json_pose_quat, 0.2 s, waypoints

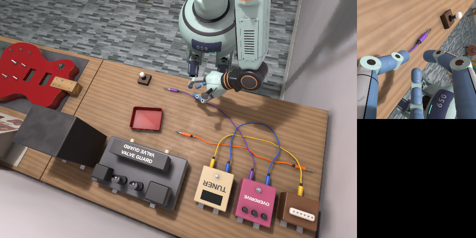R 360 9 81, -4 -76 -65, -89 -27 37, 26, tips 0 -21 147, 18 10 147, -19 11 147. Base. Camera 756 121 811, -33 -19 -93, -23 97 -12
{"arm": {"position": [0.360, 0.009, 0.081], "rotation": [0.366, 0.770, -0.483, 0.201], "gripper": 0.026, "thumb": [0.000, -0.021, 0.147], "index": [0.018, 0.010, 0.147], "middle": [-0.019, 0.011, 0.147]}, "base": [0.000, 0.000, 0.000]}

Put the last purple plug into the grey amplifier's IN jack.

{"arm": {"position": [0.345, -0.008, 0.069], "rotation": [0.369, 0.766, -0.490, 0.194], "middle": [-0.018, 0.010, 0.147]}}
